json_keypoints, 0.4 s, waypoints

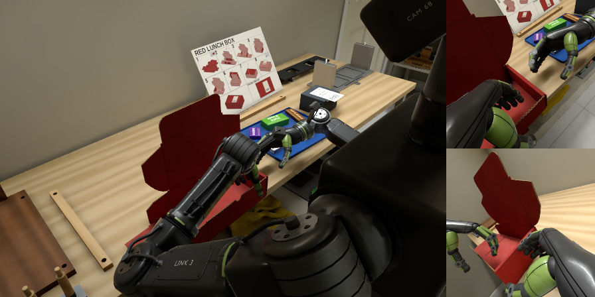R 429 -180 883, -36 84 -41, 90 43 8, 60, tips 15 9 124, 21 84 126, 4 84 125, -13 84 122, -28 87 109. L 386 -62 890, -20 -28 -94, -94 32 10, 60, tips 15 -9 124, 21 -84 125, 4 -84 125, -13 -85 122, -28 -87 109. Base. Camera -58 435 1482, 61 -54 -58, -68 -73 -3
{"right": {"points": [472.9, -280.9, 931.6, 393.4, -197.4, 879.7, 465.4, -163.3, 885.7], "thumb": [15.0, 9.3, 124.4], "index": [21.2, 84.2, 125.6], "middle": [4.0, 84.3, 124.9], "ring": [-12.6, 84.2, 122.0], "little": [-27.5, 87.1, 109.4]}, "left": {"points": [410.2, -29.0, 1003.1, 348.6, -49.3, 894.4, 424.2, -75.3, 886.2], "thumb": [15.0, -8.9, 124.3], "index": [21.3, -84.2, 125.4], "middle": [3.9, -84.3, 125.2], "ring": [-12.7, -84.9, 121.8], "little": [-27.7, -87.0, 109.1]}, "base": [0.0, 0.0, 0.000]}

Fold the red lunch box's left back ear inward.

{"right": {"points": [452.9, -240.9, 978.3, 372.4, -182.6, 900.0, 434.4, -134.1, 913.1], "thumb": [15.2, 9.3, 124.3], "middle": [4.0, 84.5, 125.0], "ring": [-12.6, 84.3, 122.0]}, "left": {"points": [422.6, 41.8, 1029.2, 363.1, 6.0, 923.4, 440.1, -15.6, 917.8], "thumb": [14.9, -8.6, 124.0], "index": [21.4, -84.4, 125.5], "middle": [3.9, -84.1, 125.1], "ring": [-12.8, -84.8, 121.8], "little": [-27.6, -87.0, 109.1]}, "base": [-0.2, 0.1, 0.000]}
